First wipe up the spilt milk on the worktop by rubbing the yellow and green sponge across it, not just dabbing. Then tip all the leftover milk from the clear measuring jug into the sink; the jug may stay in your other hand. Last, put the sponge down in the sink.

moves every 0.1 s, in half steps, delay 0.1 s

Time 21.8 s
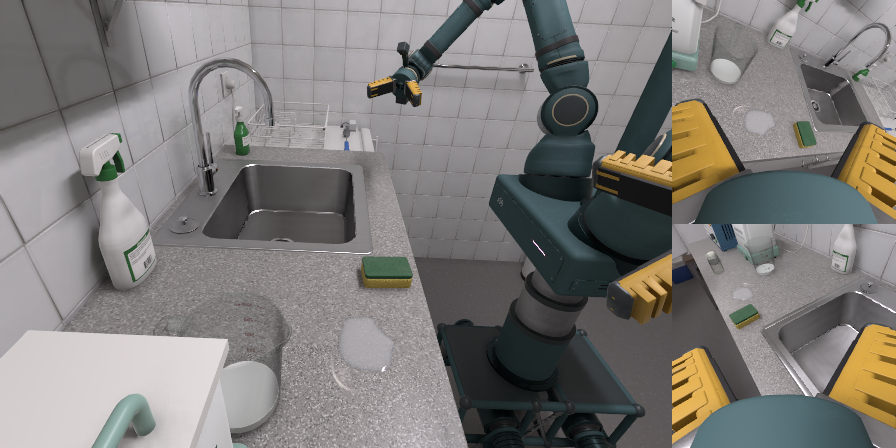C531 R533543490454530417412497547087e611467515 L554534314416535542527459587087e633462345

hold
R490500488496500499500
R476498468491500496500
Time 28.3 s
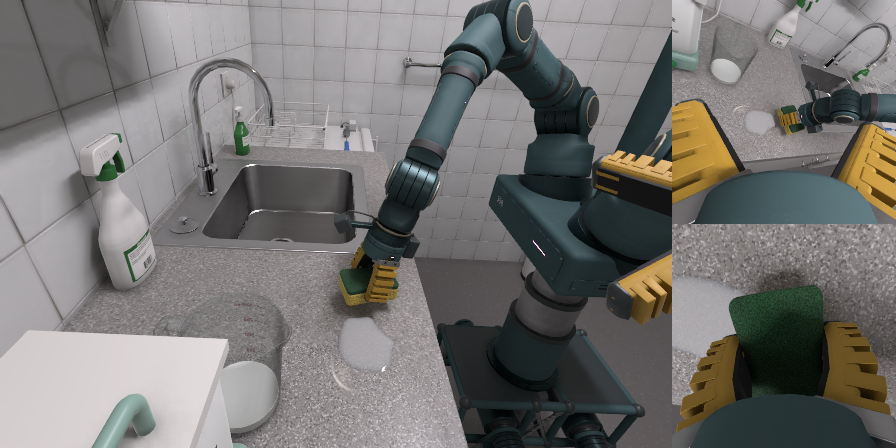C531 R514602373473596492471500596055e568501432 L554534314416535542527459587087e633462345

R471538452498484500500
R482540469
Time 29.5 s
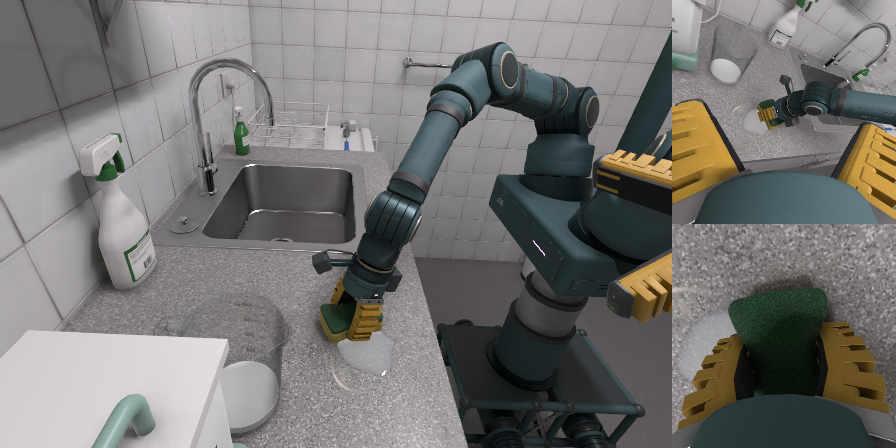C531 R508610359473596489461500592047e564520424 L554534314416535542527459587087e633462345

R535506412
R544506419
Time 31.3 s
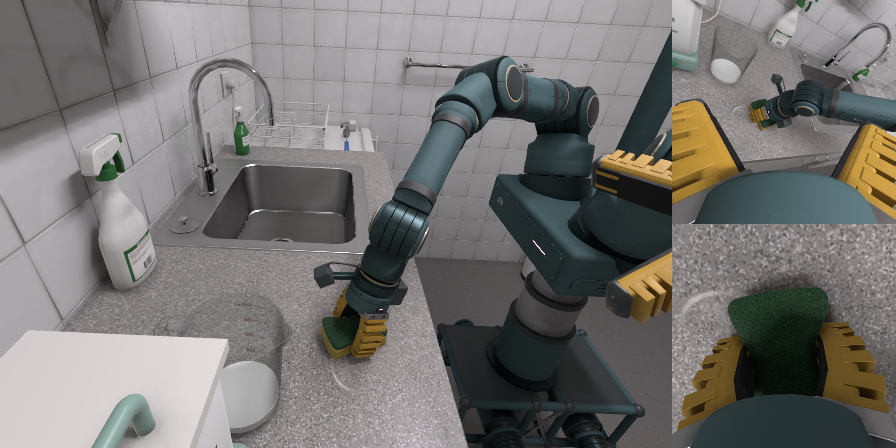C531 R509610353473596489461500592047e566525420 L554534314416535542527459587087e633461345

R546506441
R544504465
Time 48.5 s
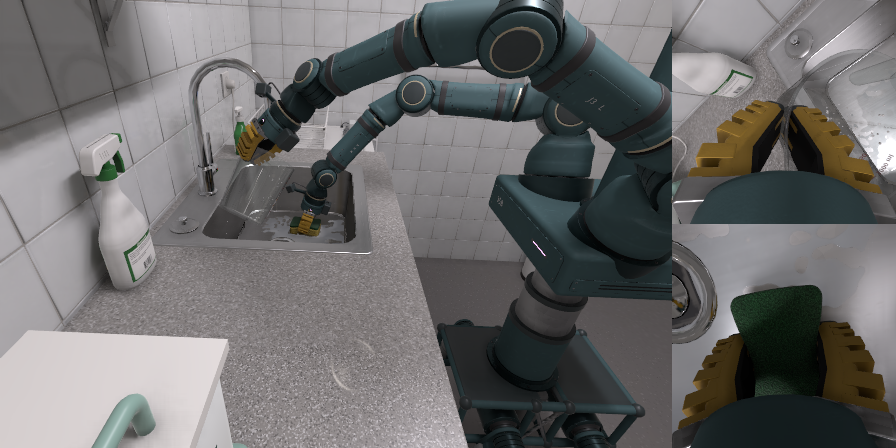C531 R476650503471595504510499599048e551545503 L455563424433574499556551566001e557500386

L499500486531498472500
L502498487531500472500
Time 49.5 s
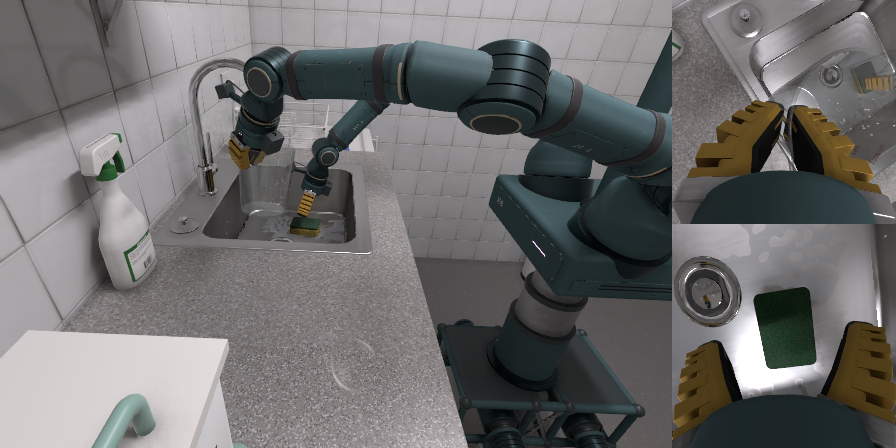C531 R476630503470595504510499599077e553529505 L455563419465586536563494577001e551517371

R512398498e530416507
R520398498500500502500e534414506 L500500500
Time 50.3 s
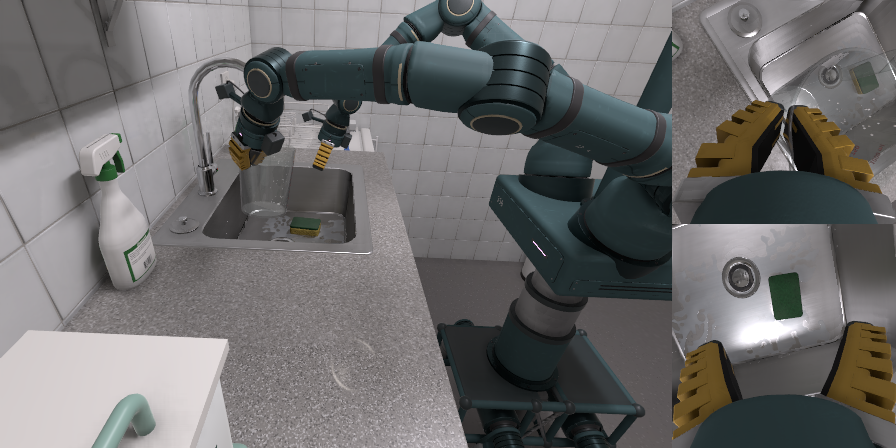C531 R488593501466594504510500599077e569494507 L455563419465586536563494577001e551517371

hold
R500500500
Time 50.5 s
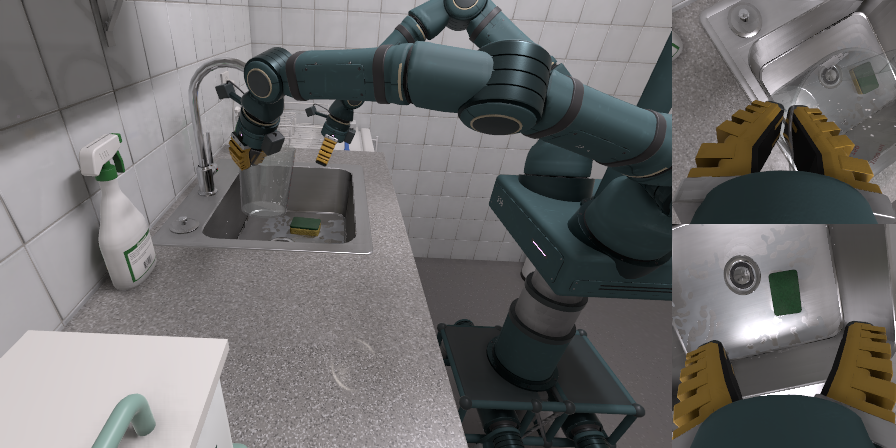C531 R490590501466594504510499599077e572490507 L455563419465586536563494577001e551517371

hold
hold
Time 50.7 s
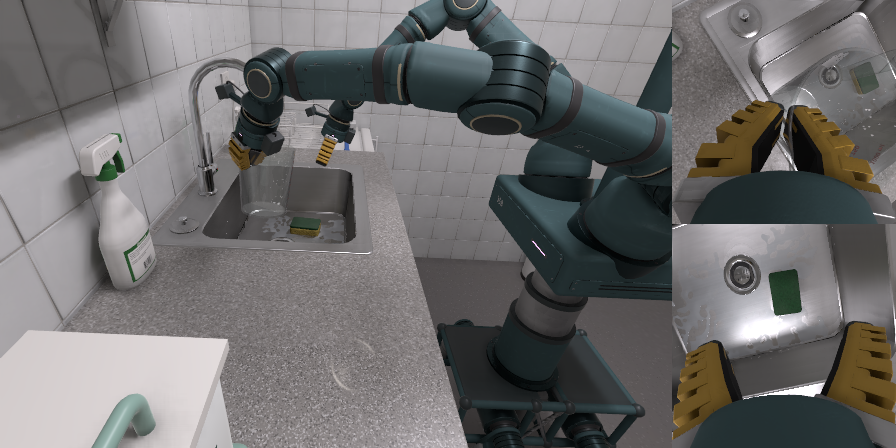C531 R490590501466594504510500599077e572490507 L455563419465586536563494577001e551517371

hold
hold
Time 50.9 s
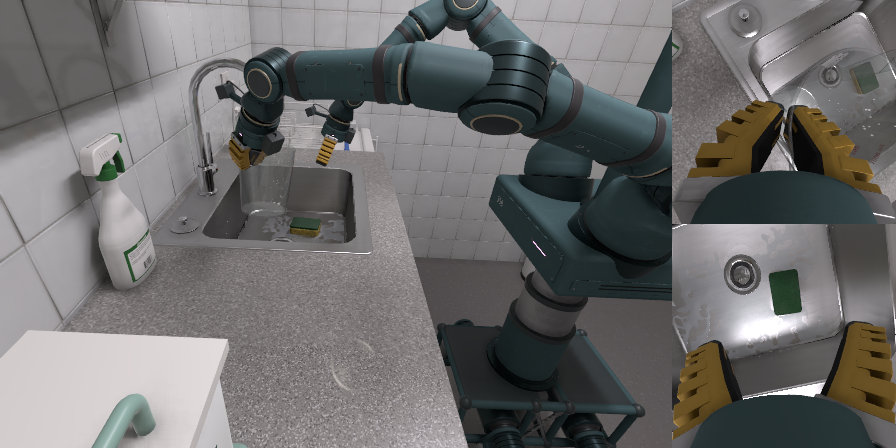C531 R490590501466594504510500599077e572490507 L455563419465586536563494577001e551517371

hold
hold
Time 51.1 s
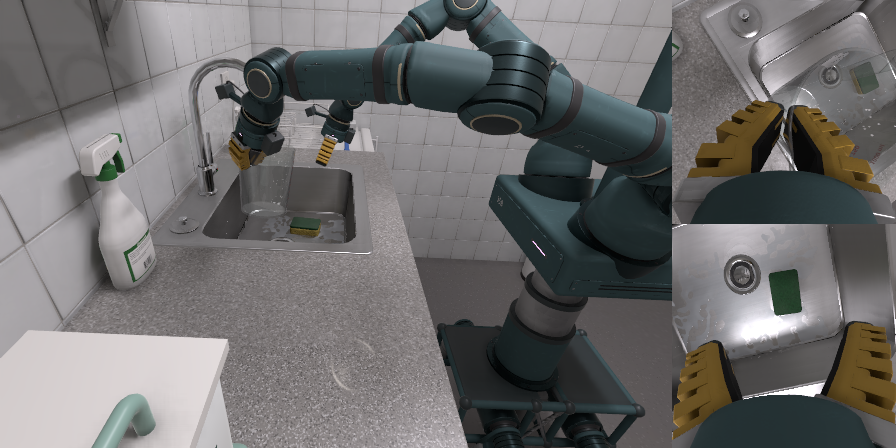C531 R490590501466594504510500599077e572491507 L455563419465586536563494577001e551517371

hold
hold
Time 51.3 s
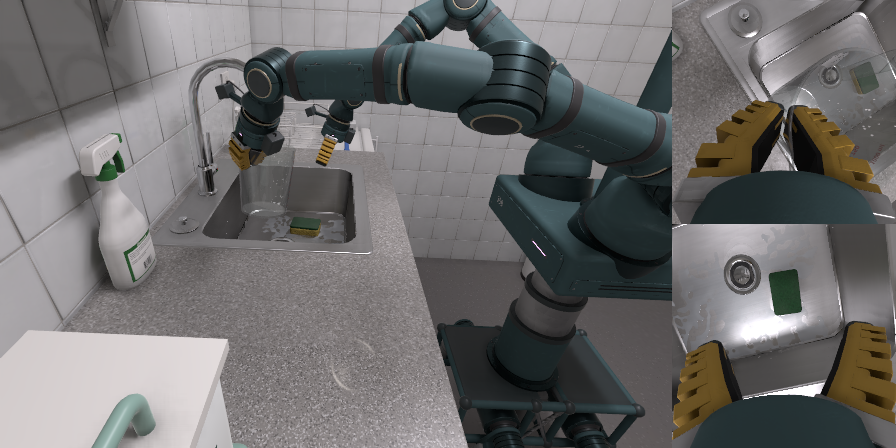C531 R490590501466594504510500599077e572491507 L455563419465586536563494577001e551517371

hold
hold
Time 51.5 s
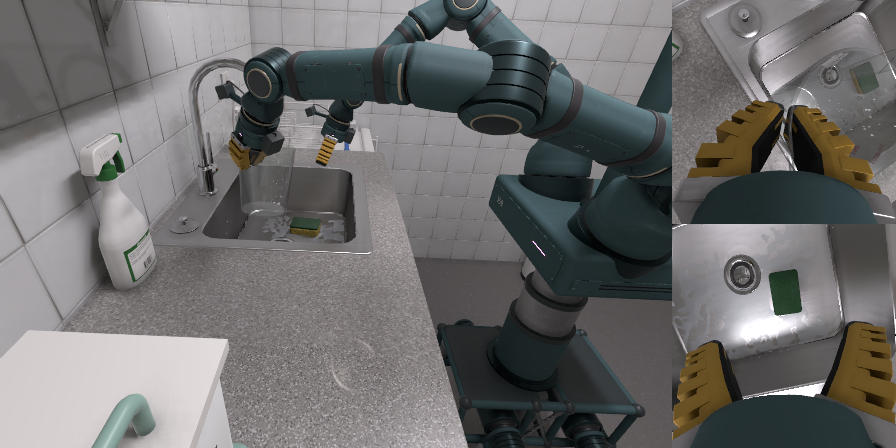C531 R490590501466594504510500599077e572491507 L455563419465586536563494577001e551517371

hold
hold
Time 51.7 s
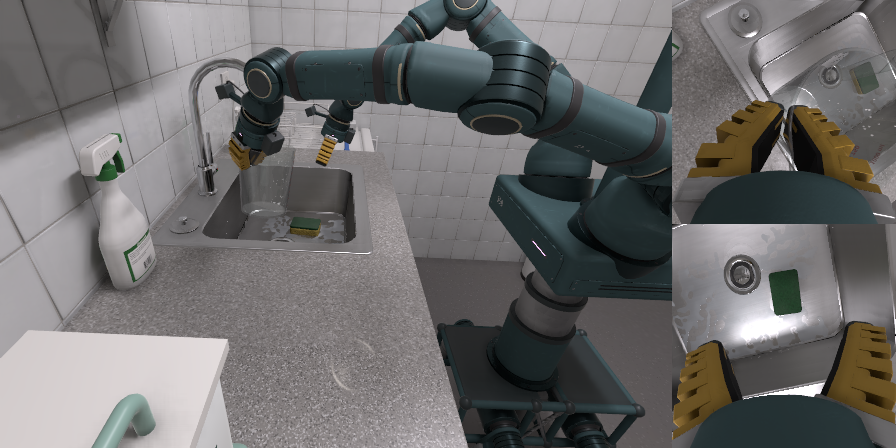C531 R490590501466594504510500599077e572491507 L455563419465586536563494577001e551517371

hold
hold
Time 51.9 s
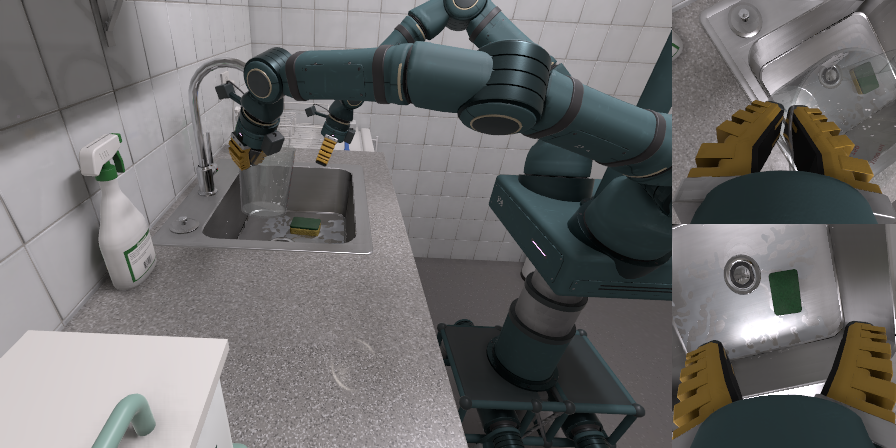C531 R490590501466594504510500599077e572491507 L455563419465586536563494577001e551517371

done
